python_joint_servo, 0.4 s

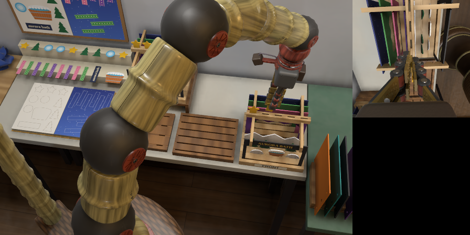R joints 3 19 27 83 6 54 50, 631 -7 206, -6 8 -99, -83 -55 0, 2. Torso joints 254. Base. Camera -62 -368 1172, 39 45 -81, 70 -71 -6
arm.servo_j([0.051, 0.340, 0.479, 1.447, 0.101, 0.934, 0.871])
arm.gripper.move(0.002)
torso.move(0.254)
base.move(0.000, 0.000, 0.000)

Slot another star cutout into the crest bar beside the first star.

arm.servo_j([0.047, 0.339, 0.485, 1.452, 0.100, 0.921, 0.875])
arm.gripper.move(0.000)
